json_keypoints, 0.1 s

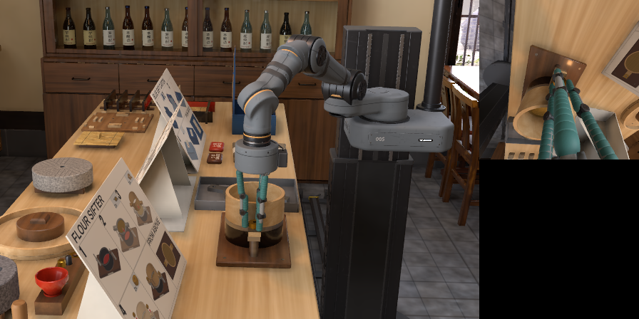R 550 -383 104, 0 0 -100, 89 -46 0, 28. Base. Camera 2037 -393 772, -95 -2 -32, -3 100 2
{"arm": {"points": [549.8, -382.7, 224.2, 528.2, -371.6, 104.2, 571.0, -393.8, 104.1]}, "base": [0.0, 0.0, 0.000]}

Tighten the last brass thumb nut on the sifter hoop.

{"arm": {"points": [550.3, -381.9, 224.2, 538.6, -364.1, 104.2, 561.8, -399.6, 104.1]}, "base": [0.2, 0.0, 0.000]}
